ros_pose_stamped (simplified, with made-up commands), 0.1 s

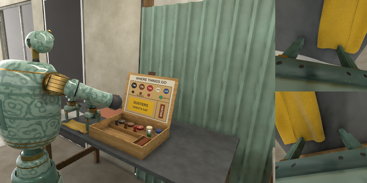R 382 -114 20, 1 0 -100, 100 2 1, 93. L 371 126 20, 1 0 -100, -100 -2 -1, 88. Base. Camera -423 -1101 599, 78 58 -23, 60 -80 4
right_pose: {position: {x: 0.3823, y: -0.1141, z: 0.0203}, orientation: {x: 0.702, y: 0.712, z: 0.001, w: 0.004}}
right_gripper: {position: 0.0926}
left_pose: {position: {x: 0.3714, y: 0.1263, z: 0.0205}, orientation: {x: -0.715, y: 0.699, z: -0.001, w: 0.004}}
left_gripper: {position: 0.0879}
base: {forward: 0.0000, left: 0.0000, turn_left: 0.000}

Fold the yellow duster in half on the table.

right_pose: {position: {x: 0.3827, y: -0.1141, z: 0.0199}, orientation: {x: 0.702, y: 0.713, z: 0.001, w: 0.004}}
left_pose: {position: {x: 0.3708, y: 0.1263, z: 0.0190}, orientation: {x: -0.715, y: 0.699, z: -0.001, w: 0.004}}
base: {forward: -0.0001, left: 0.0001, turn_left: 0.000}
